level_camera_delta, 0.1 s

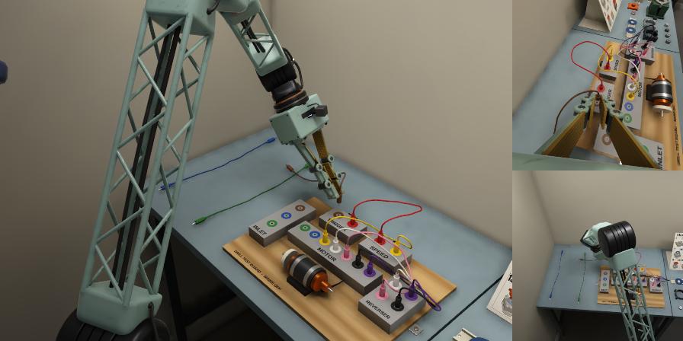R 169 774 1091, 42 85 -33, -67 4 -74, 11. Camera 897, -2 55 84, 100 4 0

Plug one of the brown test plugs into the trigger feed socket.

R500510501499499499489
